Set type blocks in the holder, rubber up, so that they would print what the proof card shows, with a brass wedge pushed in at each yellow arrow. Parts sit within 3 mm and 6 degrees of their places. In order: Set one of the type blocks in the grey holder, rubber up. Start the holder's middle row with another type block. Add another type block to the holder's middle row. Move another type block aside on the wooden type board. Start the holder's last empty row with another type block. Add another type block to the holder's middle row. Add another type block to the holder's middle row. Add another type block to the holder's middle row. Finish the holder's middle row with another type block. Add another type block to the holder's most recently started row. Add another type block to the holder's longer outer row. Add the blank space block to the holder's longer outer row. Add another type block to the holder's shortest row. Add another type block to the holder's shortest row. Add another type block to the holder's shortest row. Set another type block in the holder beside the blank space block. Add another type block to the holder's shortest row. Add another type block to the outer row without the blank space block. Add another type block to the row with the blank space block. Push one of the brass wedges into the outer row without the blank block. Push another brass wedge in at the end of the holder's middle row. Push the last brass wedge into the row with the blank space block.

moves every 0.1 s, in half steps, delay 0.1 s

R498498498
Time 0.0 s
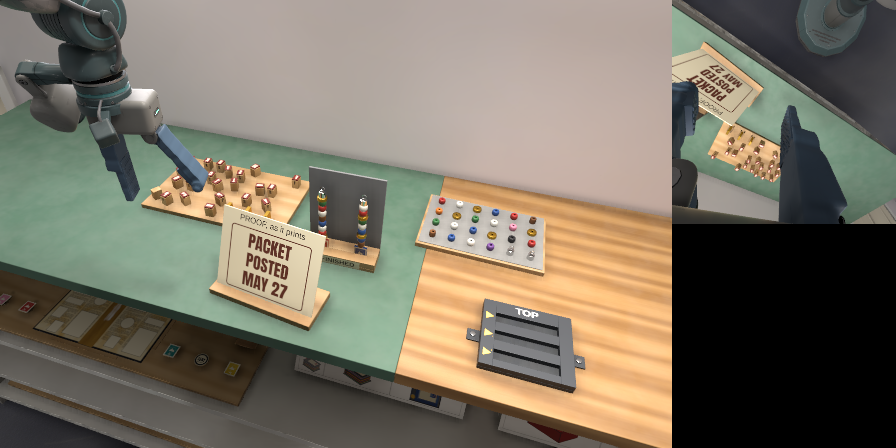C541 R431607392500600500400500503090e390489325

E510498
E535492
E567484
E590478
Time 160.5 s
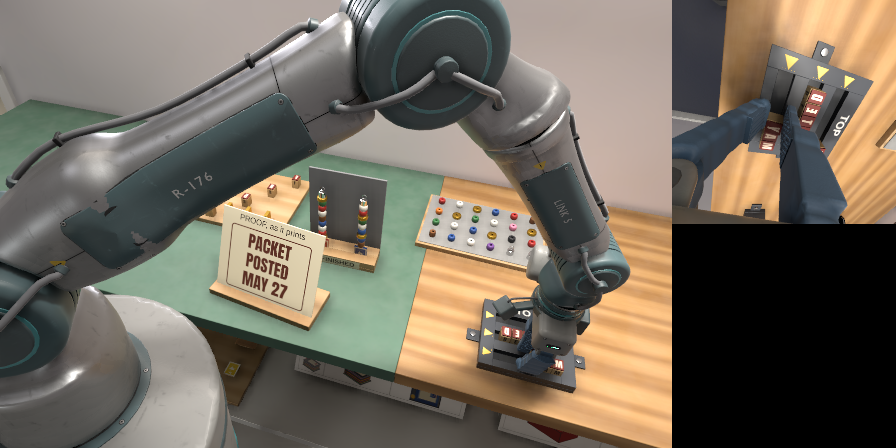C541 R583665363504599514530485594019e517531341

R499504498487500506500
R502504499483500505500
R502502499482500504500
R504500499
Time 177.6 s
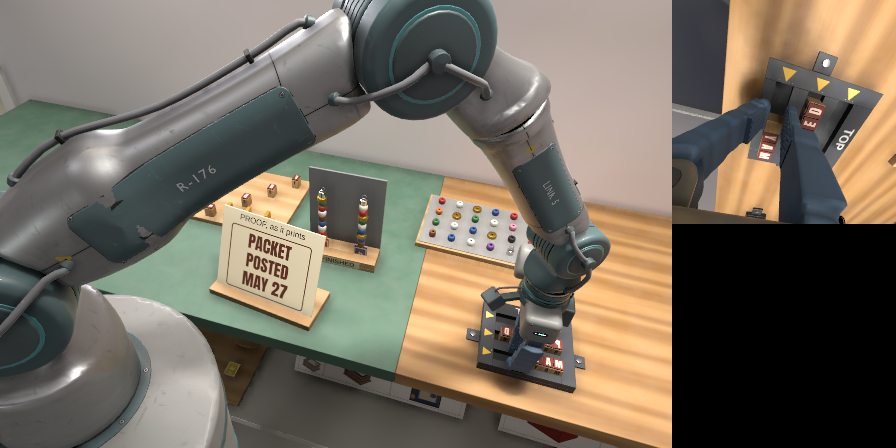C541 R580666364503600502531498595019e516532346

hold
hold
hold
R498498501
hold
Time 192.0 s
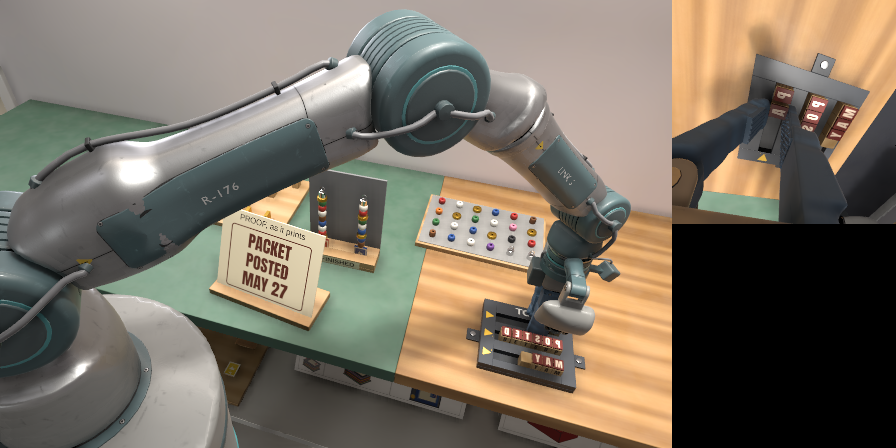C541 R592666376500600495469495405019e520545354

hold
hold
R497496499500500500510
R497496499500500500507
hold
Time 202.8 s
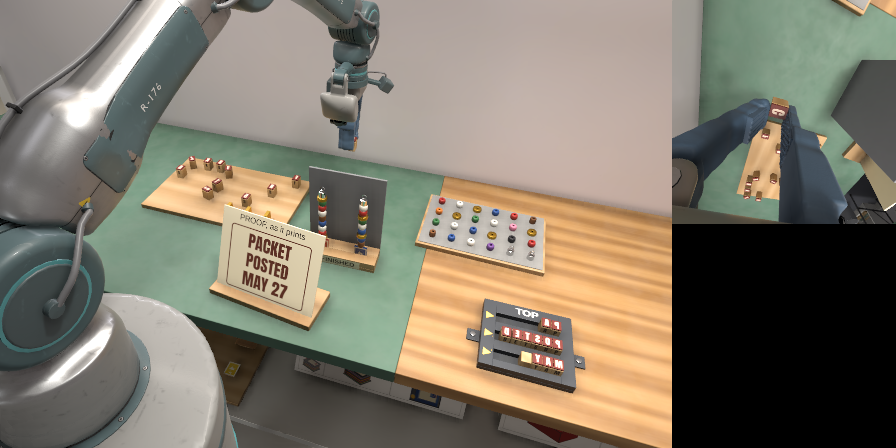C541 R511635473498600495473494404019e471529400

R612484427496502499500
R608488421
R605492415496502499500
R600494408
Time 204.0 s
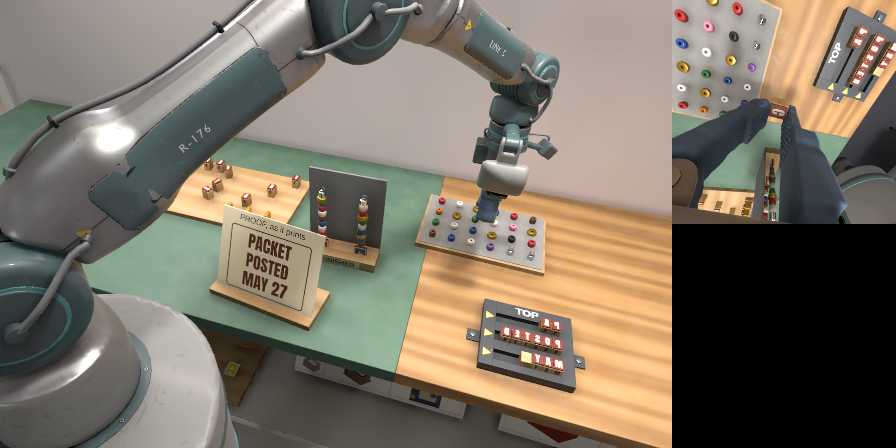C541 R574637413497599489470488405019e503532374

R549540382
R541548386
R533554393498500501500
R523556413
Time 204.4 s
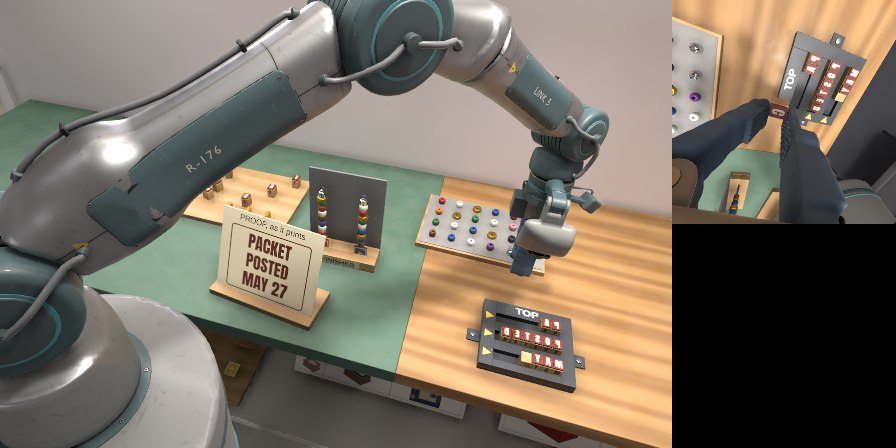C541 R585647388496599488469487406019e511535363

R514552439497500499500
R504542467
R500528487
R497514499
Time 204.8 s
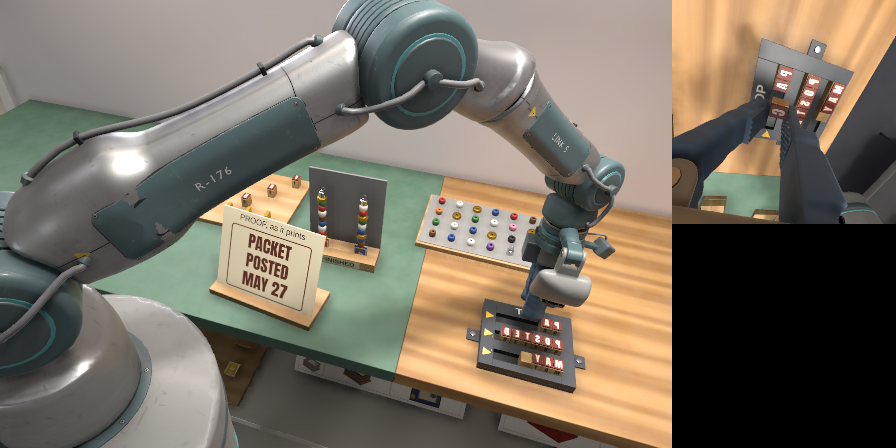C541 R588658377496599486469486406019e516540357

hold
hold
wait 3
R496496499
hold
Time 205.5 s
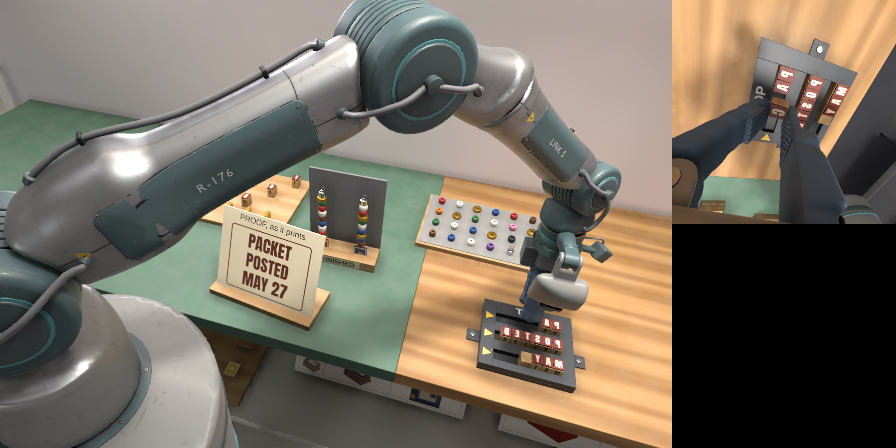C541 R588659378496599486469486406019e517541357

hold
hold
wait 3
R499506496498502501500
R500514494495500504500
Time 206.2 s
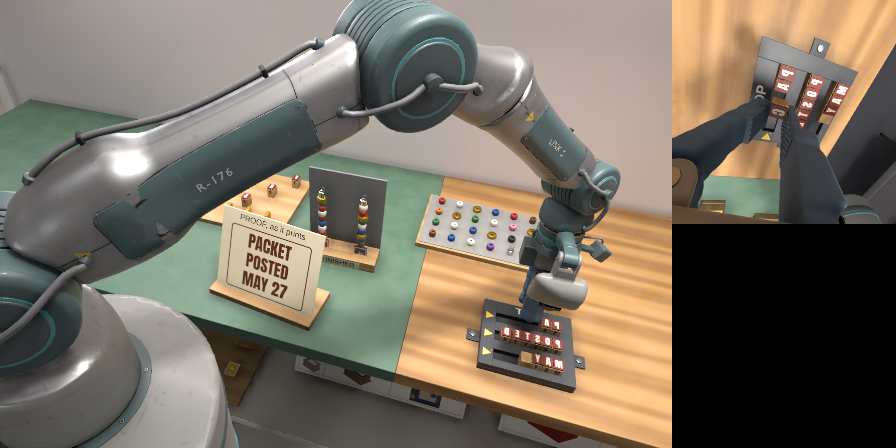C541 R587659378496599486469486406019e517541357

R501518496
R499516498498500501500
R497510499
R497506499
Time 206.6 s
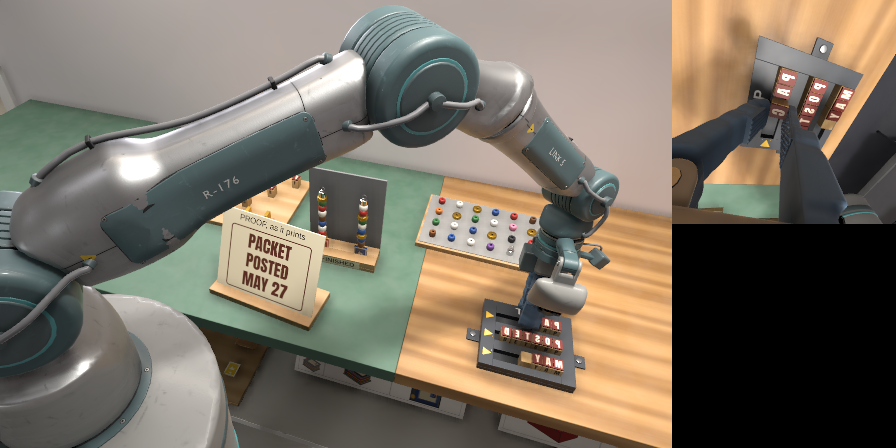C541 R588663377495599484469483406019e518546358

R497504499
R498504501502500499500
R499504498508500498500
R499504496515500495500
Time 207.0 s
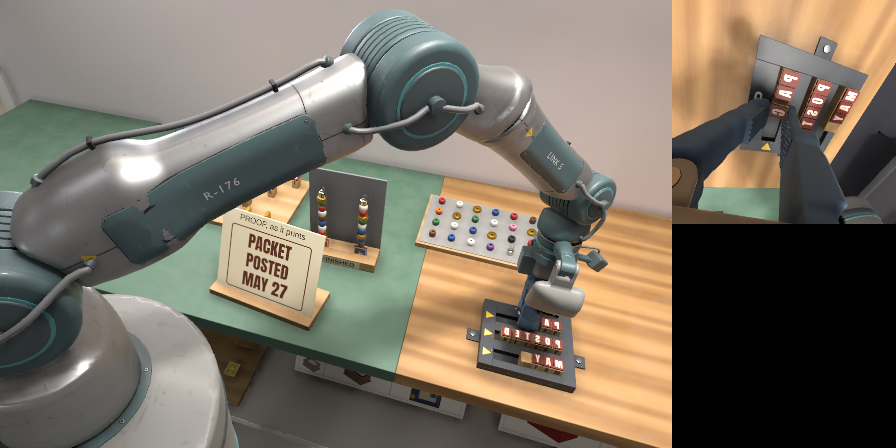C541 R588665378495599485469484406019e518547358

R500502494517500494500
R503500495517500494500
R503498495
R503498495504500499500
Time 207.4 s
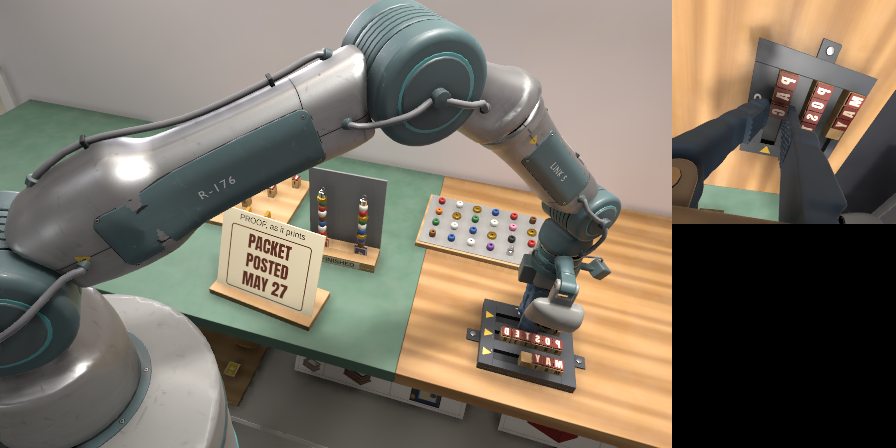C541 R589666377499600496469496405019e518543355

hold
R499498496
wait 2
R499496496499500498510
R497496497499500498507
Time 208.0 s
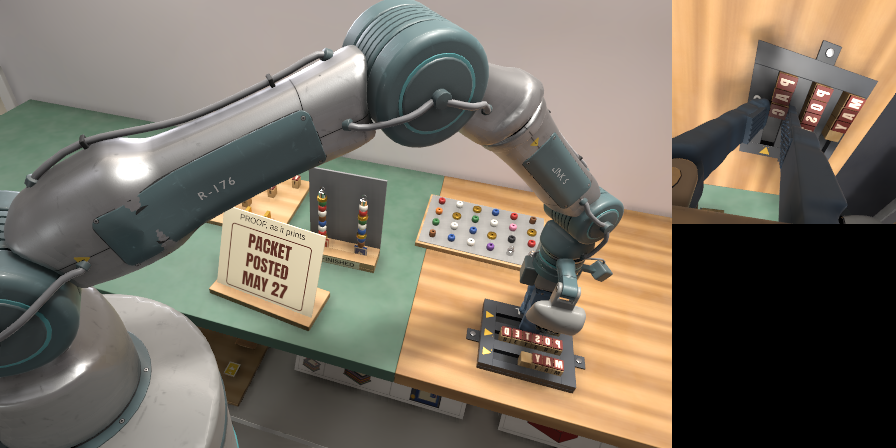C541 R589666377499600497469497405019e519543354

hold
R497496497
hold
hold
hold
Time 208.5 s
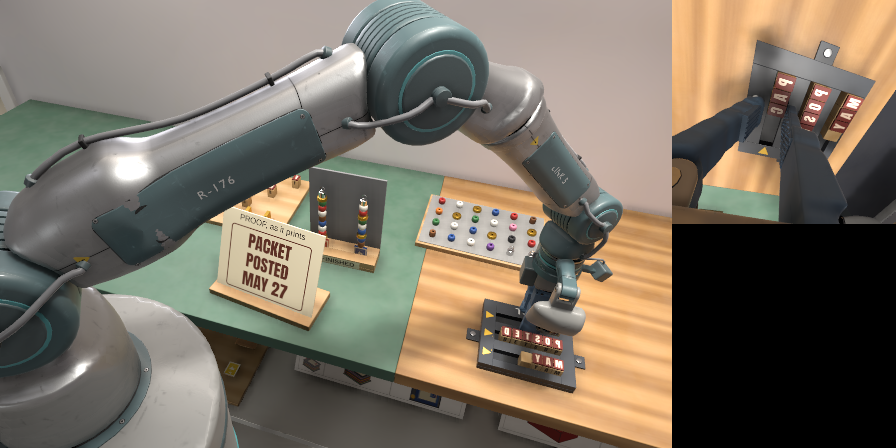C541 R589666377499600497469497405026e518542354

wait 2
R497478499
R496460499
R491442511
R483438531
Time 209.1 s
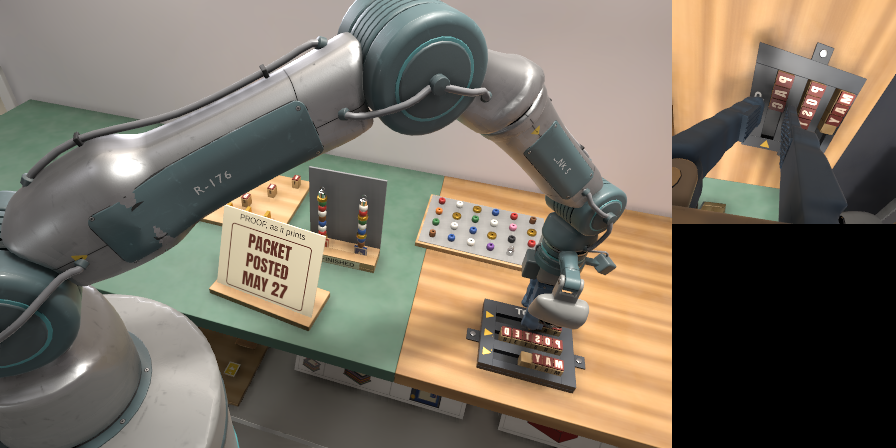C541 R589661377500600497469497405026e517540353

R469432560
R455430582
R443432596503498501500
R436440601
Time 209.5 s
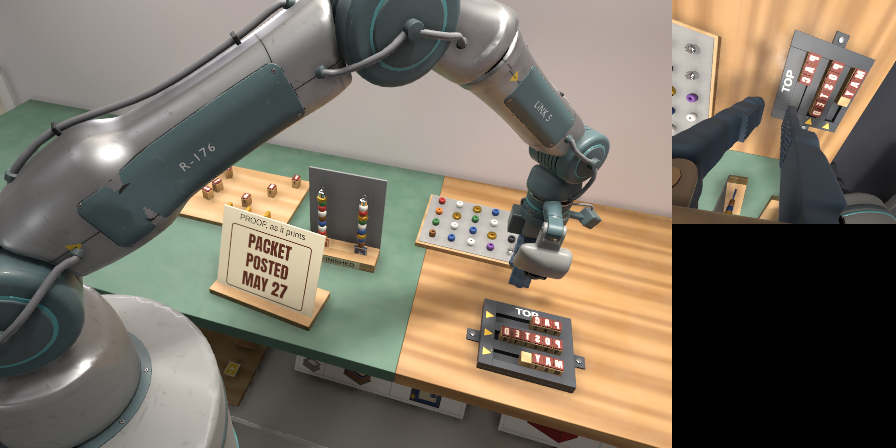C541 R582647391500600497469497405026e511531358

R432448603
R428452603500498500500
R421460601
R416464599
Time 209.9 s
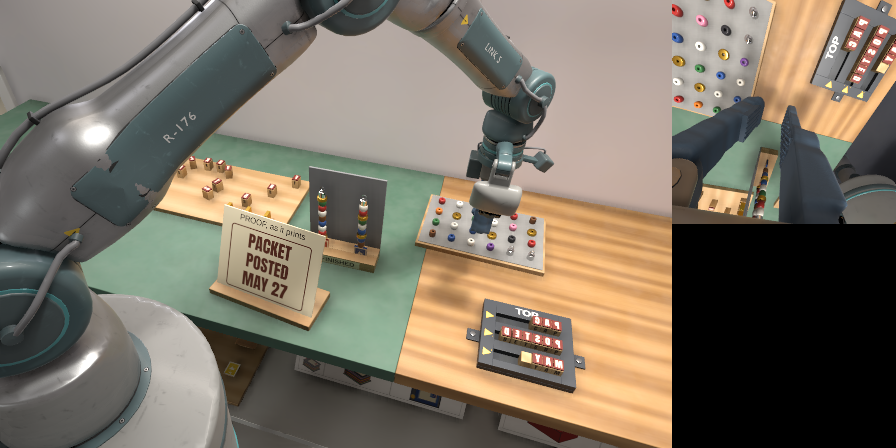C541 R568637413500600497470497405026e501524368

R413470598502498501500
R410472597
R407478593
R402480592501498502500
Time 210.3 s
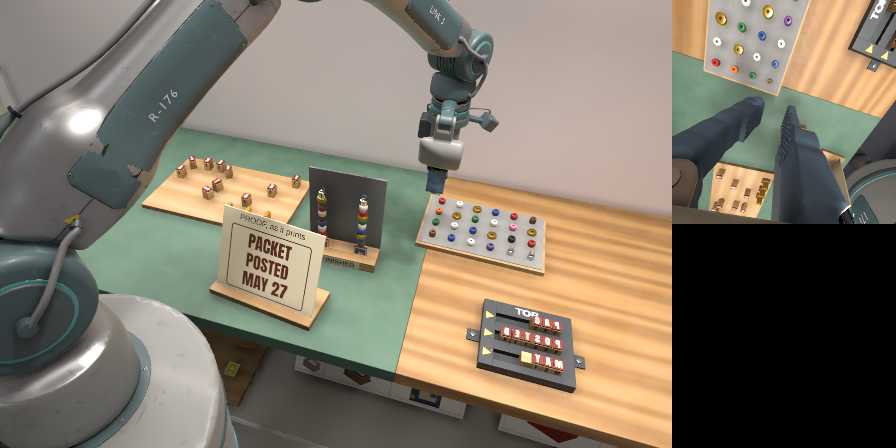C541 R549631434500600498471498404026e490519377

R399486589
R396490587502498499500
R395494582502498499500
R392496579
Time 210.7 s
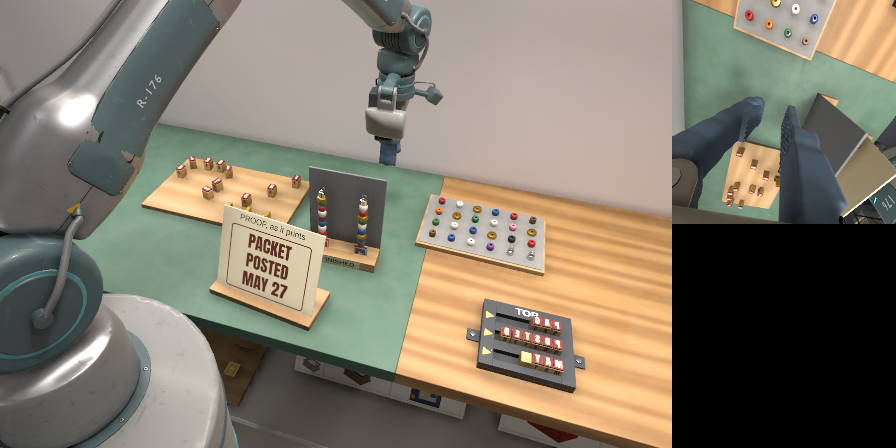C541 R529629453500600498472498404026e479518386

R388500575502498501500
R388504573502496501500
R384508569
R383510566
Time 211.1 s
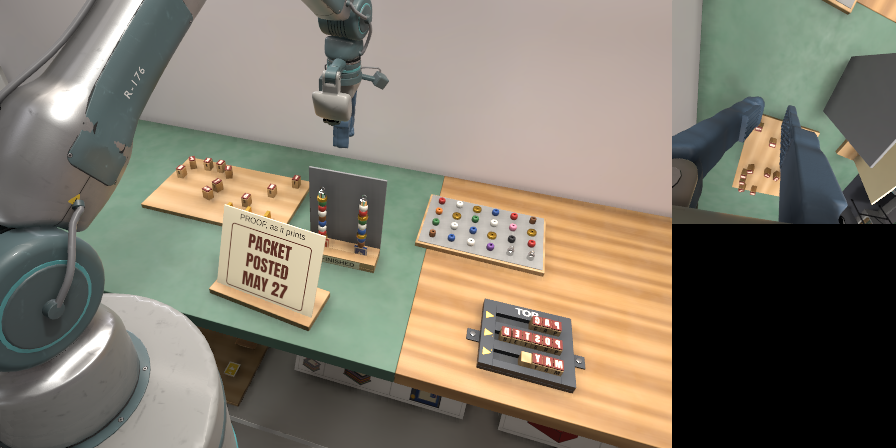C541 R506630469500600498474499403026e468519395

R380514563502498499500
R381516558
R377520552502498501500
R378524549
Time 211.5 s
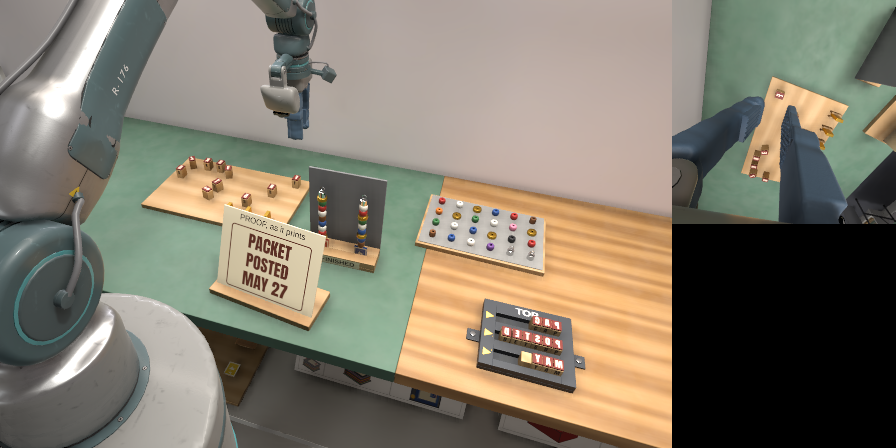C541 R481634483501600499475499403026e456523403

R377528545
R374530542502498500500
R373534536
R376536532
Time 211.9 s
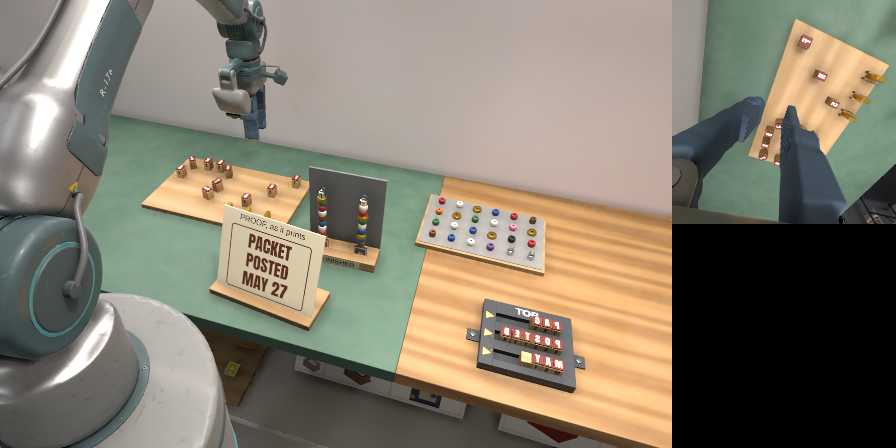C541 R458639491501600499476500403026e444528409

R381542527500498502500
R386548521
R407550514
R432548508
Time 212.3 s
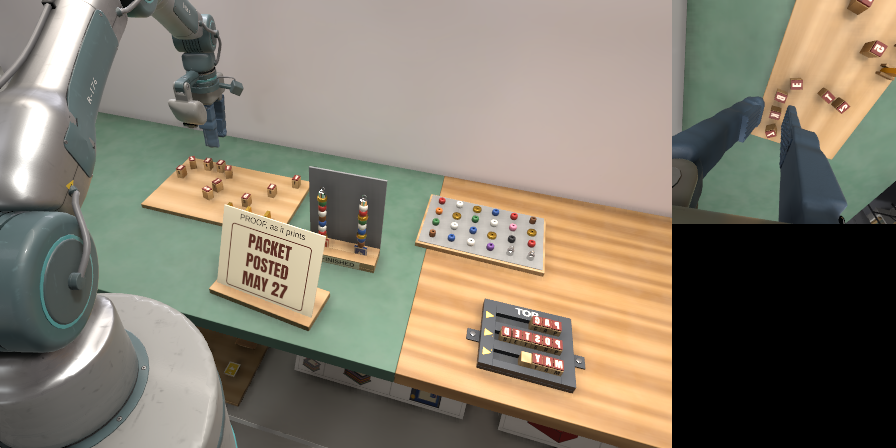C541 R430650498501600499477499403026e431537415

R464538502502500501500
R485528499
R499512496
R501504496
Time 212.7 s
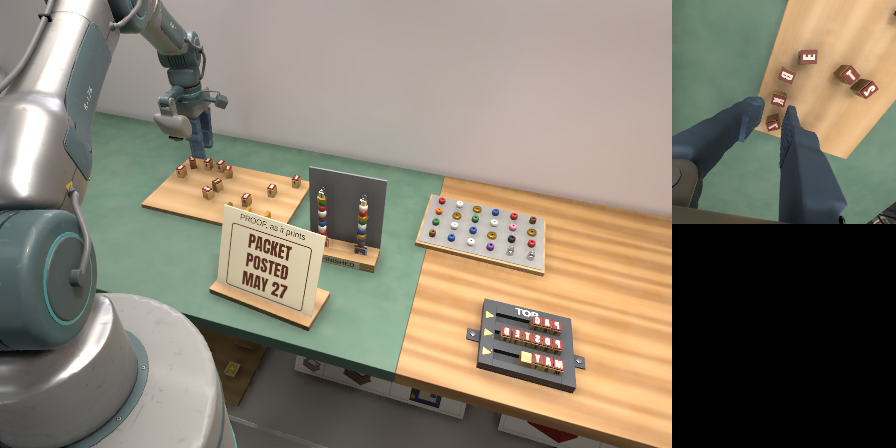C541 R423658499500600500477500403026e426543417

hold
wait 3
R503498497
hold
hold
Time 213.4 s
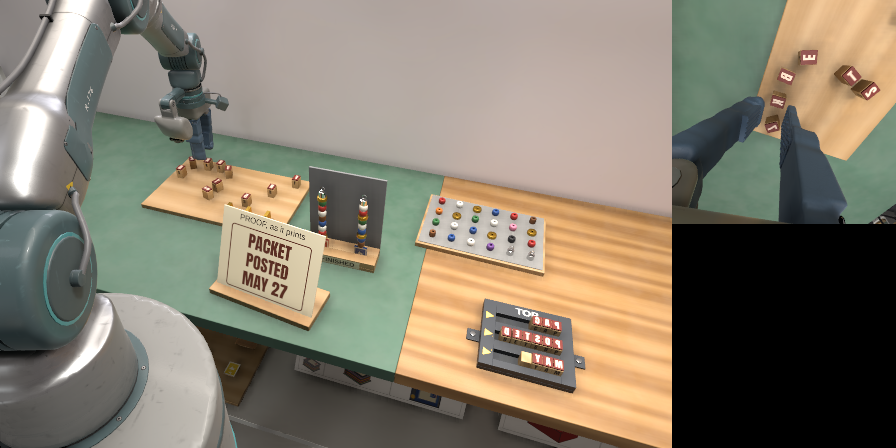C541 R424658499500600500477500403026e426544418

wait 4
R500504498
R500512498
R500520498
R500520498
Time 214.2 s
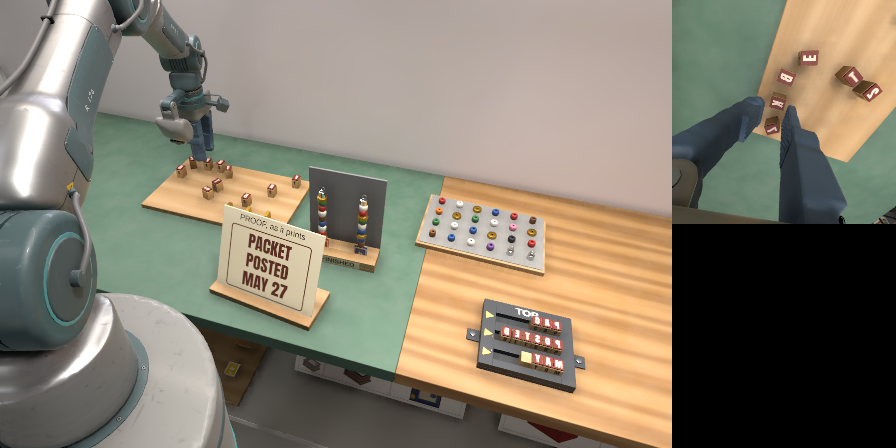C541 R424660499500600500477500403026e426545418

R501520498
R502518500
R502514500
R500506500
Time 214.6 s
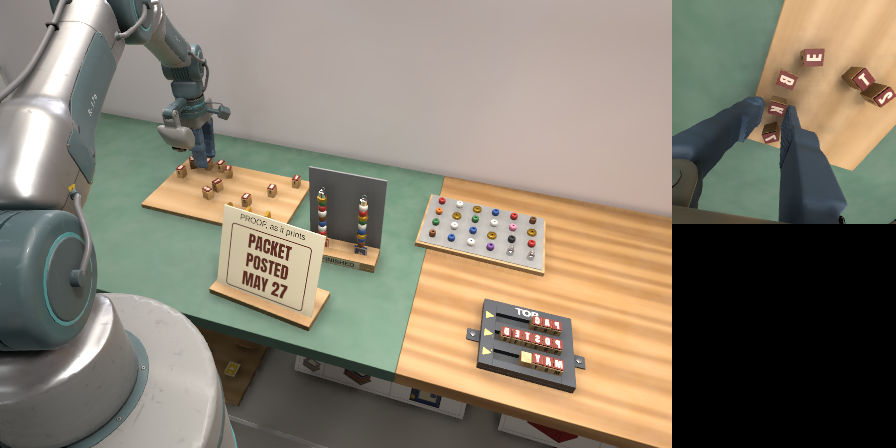C541 R424665499500600500477500403026e426548419

R500502498
hold
hold
hold
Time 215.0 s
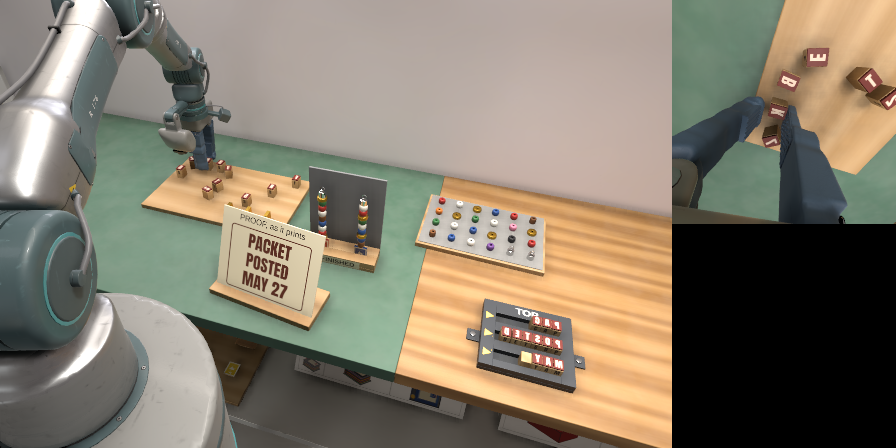C541 R424666499500600500477500403026e426549419

R501496498500502500489
hold
hold
hold
hold
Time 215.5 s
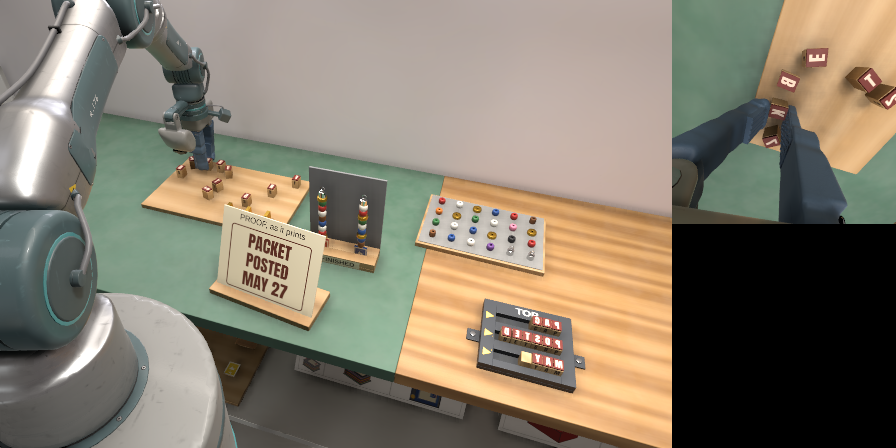C541 R424666499500600500476500403019e426549419

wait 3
R499478496
R501458498
R506436501
R518426500
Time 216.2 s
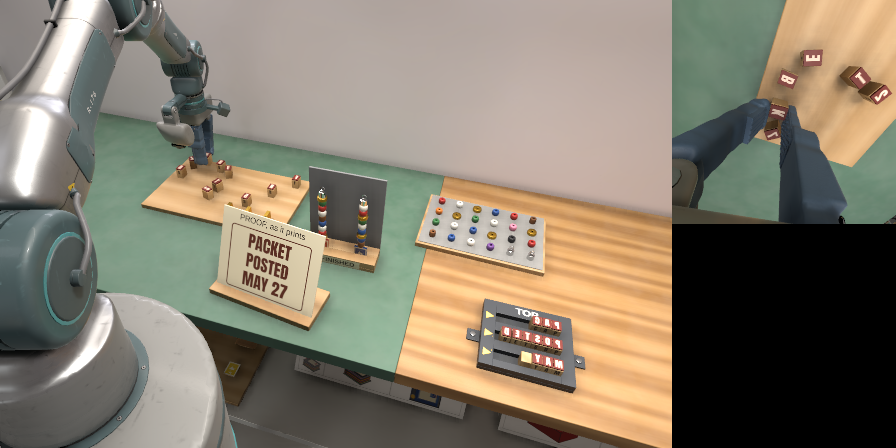C541 R424661500500600500476500403019e426546419

R549418499
R579416495498500500500
R604424487
R616434476498502500500
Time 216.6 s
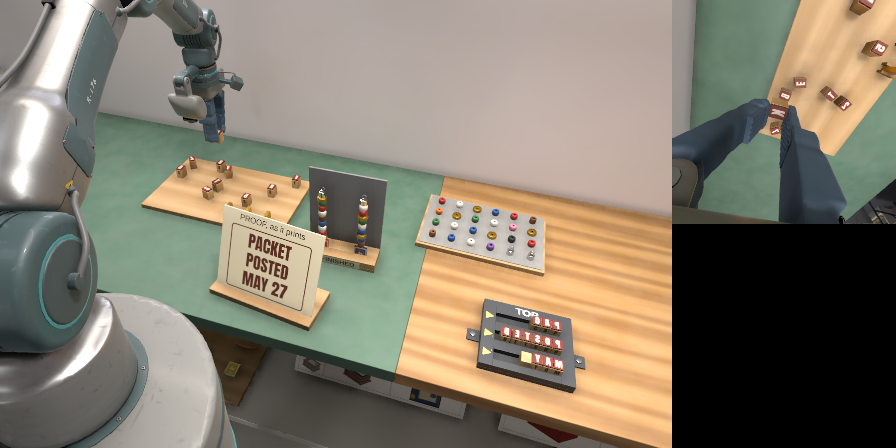C541 R436644499500600500476500403019e431537415

R621446465
R621452458498502499500
R622462451496500499500
R623468447
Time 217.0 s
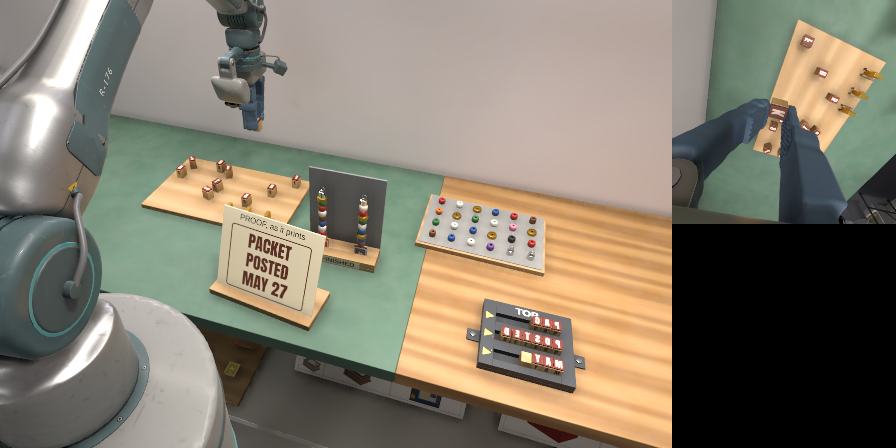C541 R458635493499600499475499403019e444528409

R622474443496502501500
R618478438
R615482434498502499500
R614486429498502499500
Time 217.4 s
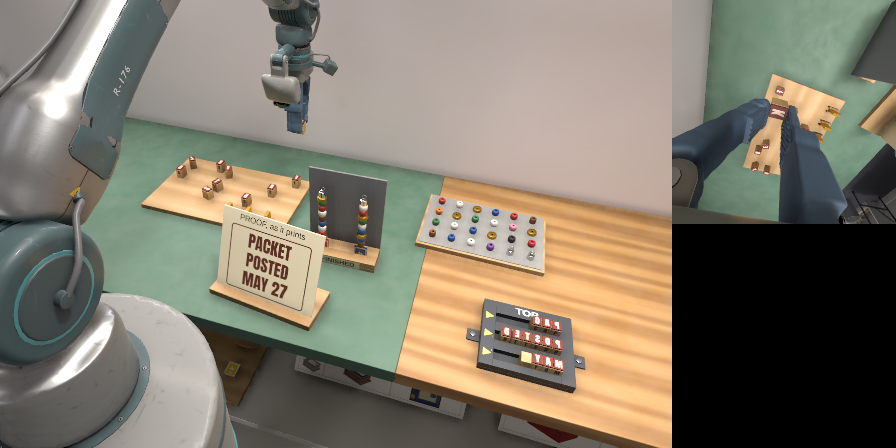C541 R487629480498600497474496403019e457523403

R613488427496502499500
R612492425496502499500
R609496421496502499500
R606498417496502499500
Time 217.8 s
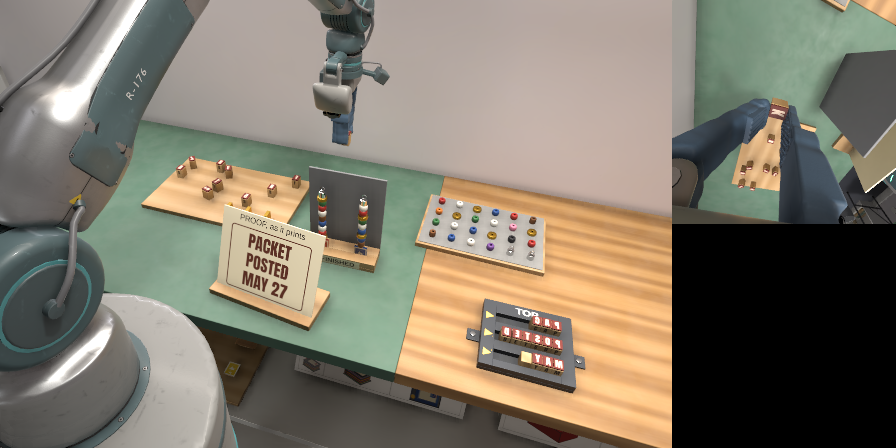C541 R508628467498600495473494404019e468520395

R605502415
R604504413498502499500
R602508411496502499500
R599510409496502499500
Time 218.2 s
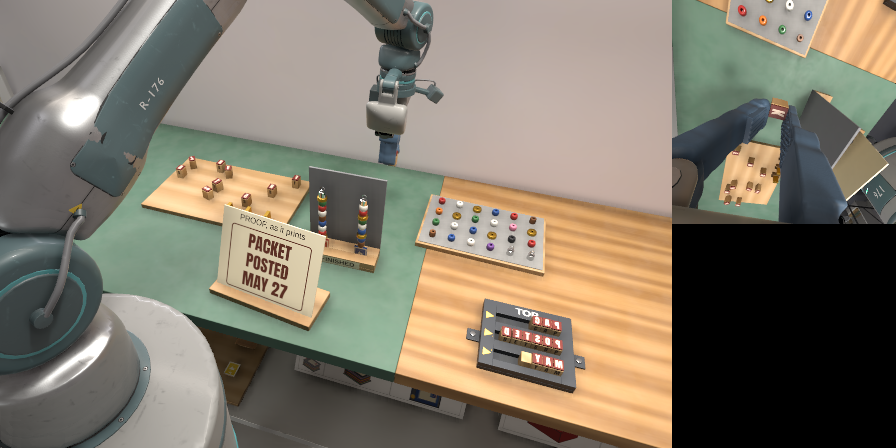C541 R533629447498600492472492404019e480520388

R595514406496502499500
R593514404
R590518402498502499500
R586522399498502501500
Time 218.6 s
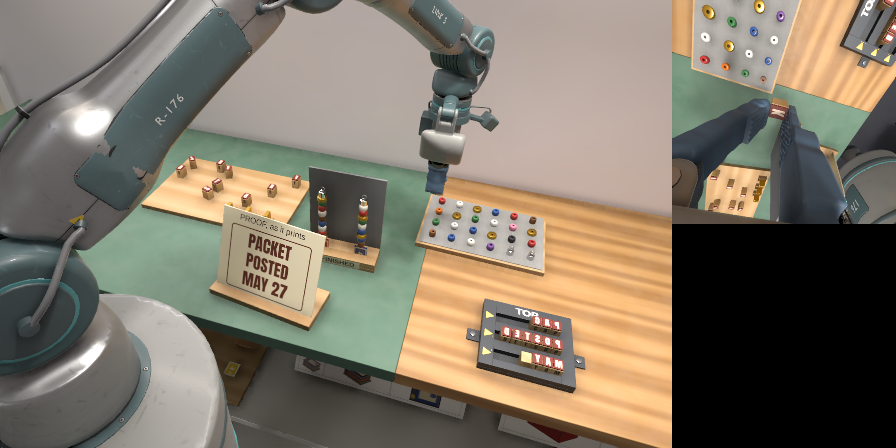C541 R551632430497599490471490405019e491523380

R583526395496502501500
R578528394
R571534394
R566540391497502499500
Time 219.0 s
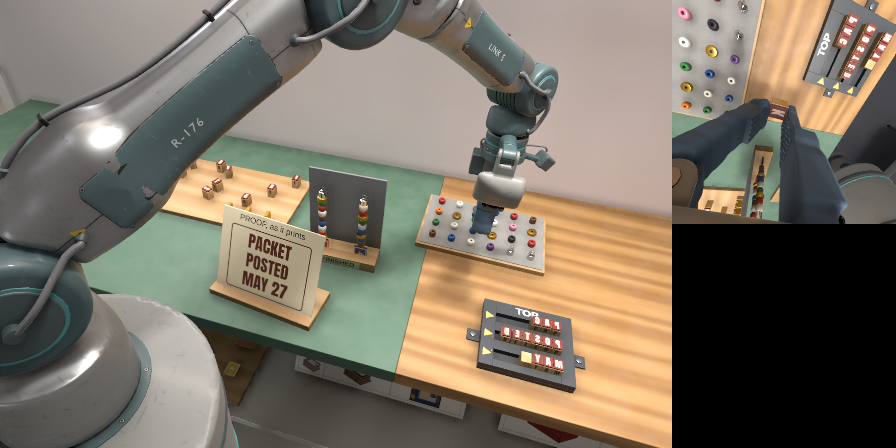C541 R571639406496599488470488405019e502528370

R556550390
R544556396
R527558415
R512556441
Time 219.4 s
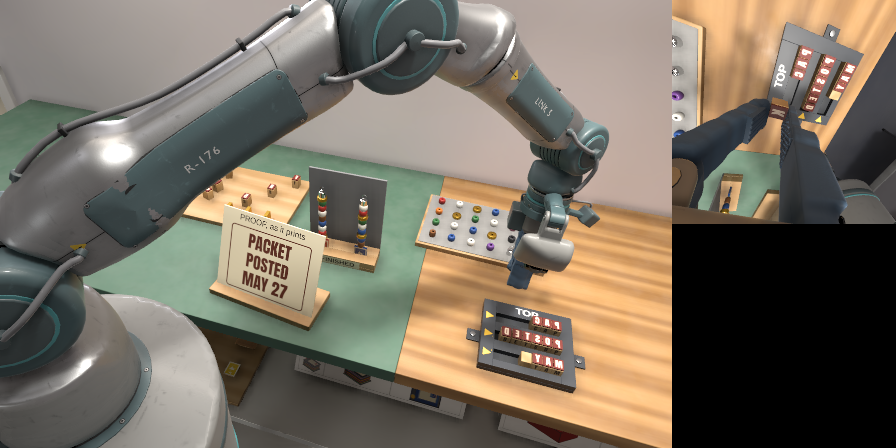C541 R582648387495599488469487406019e511534361

R501546470497500499500
R498530488
R497514499
hold
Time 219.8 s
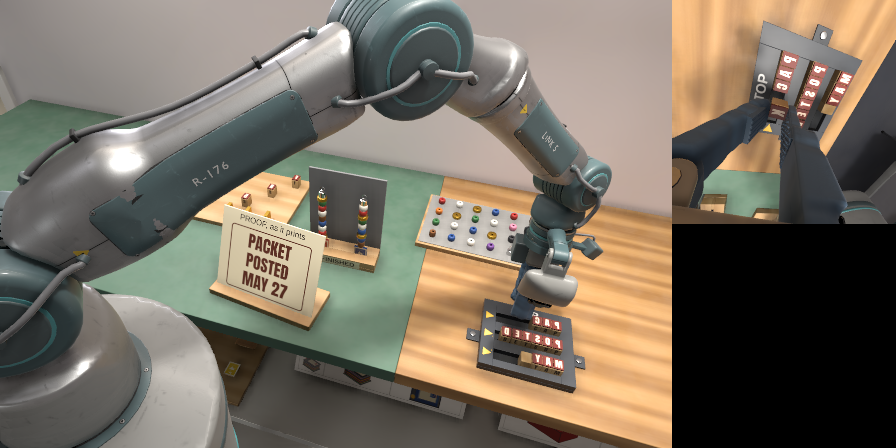C541 R584659379496599486469486406019e515538358

hold
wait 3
R495496497
hold
hold
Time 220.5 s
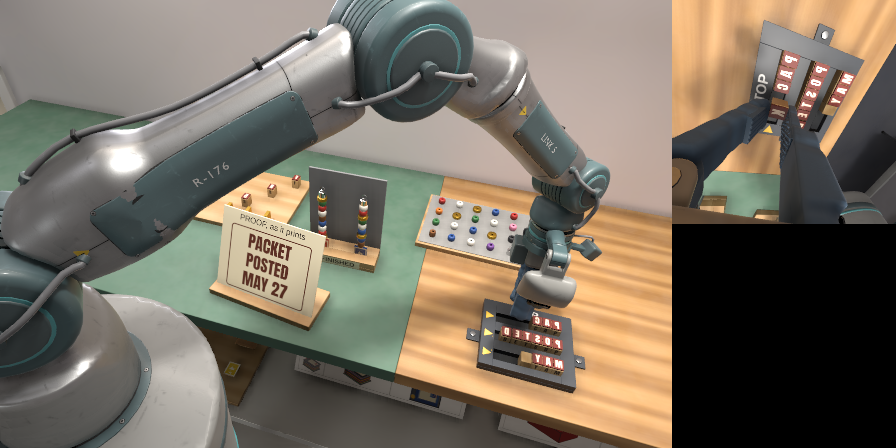C541 R584659379496599487469486406019e515539358

hold
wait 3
R501506497496500499500
R503516497492500501500
R501520497
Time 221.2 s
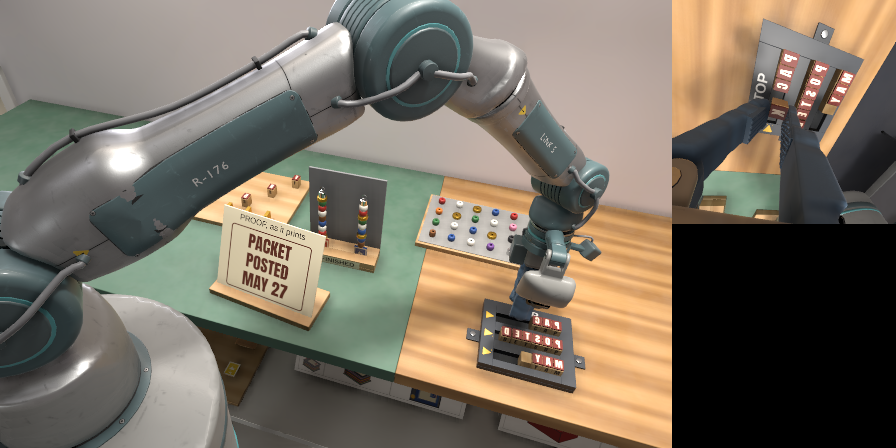C541 R584660379496599486469485406019e515539358

R499516498
R499510498
R497506499
R498504501
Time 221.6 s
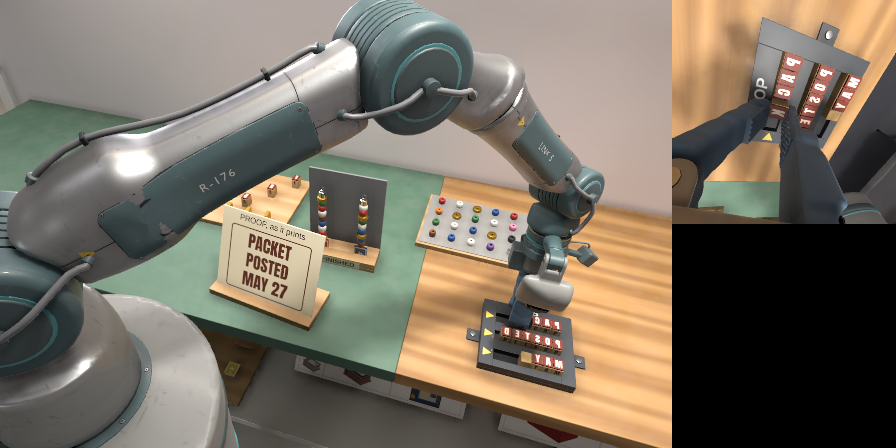C541 R584663379495598483469482407019e517543360

R498502501502500499500
R499504498508500498500
R499504498515500495500
R501504496517500494500
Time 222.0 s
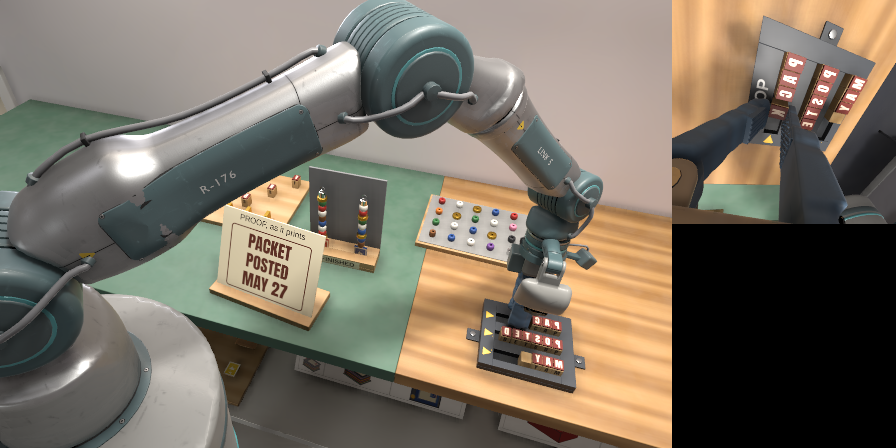C541 R584665379496599485469484406019e517544359

R501502496515500495500
R503498495510500497500
R503498495506500498500
hold
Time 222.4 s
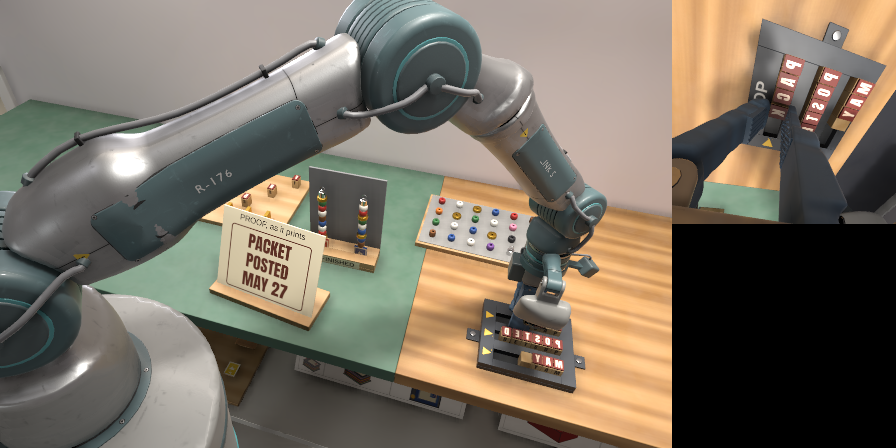C541 R585666379499600495469495405019e517540356

R499498498
hold
hold
R499496498500500500510
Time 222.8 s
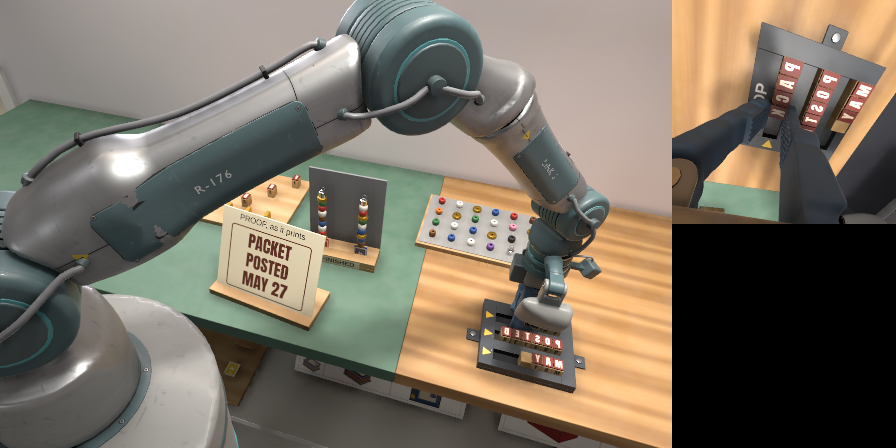C541 R585666378499600496469496405019e517541355

R499496498500500500507
hold
hold
hold
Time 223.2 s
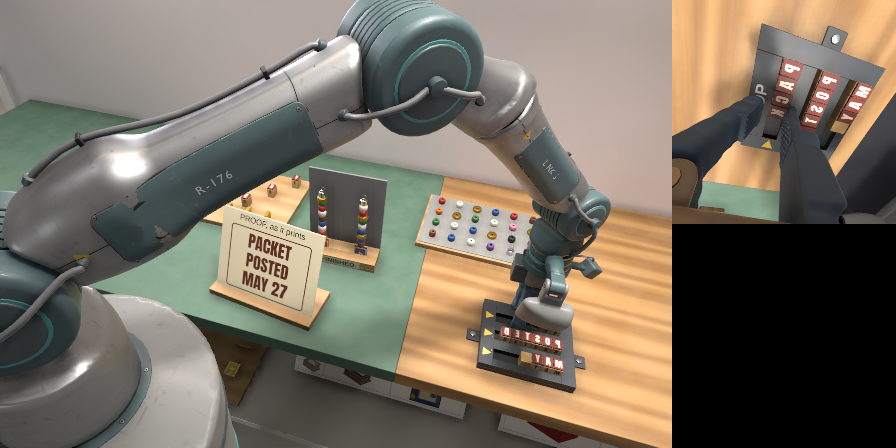C541 R586666378499600496469496405026e517541355

R497496497
hold
R496498495
R497498497
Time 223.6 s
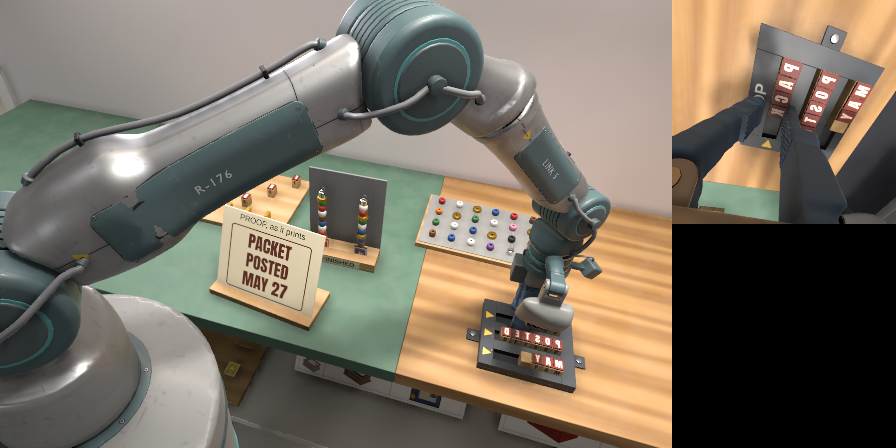C541 R586666378499600496469496405026e517540355

hold
hold
R497480497
R496460499
R493444511500498500500
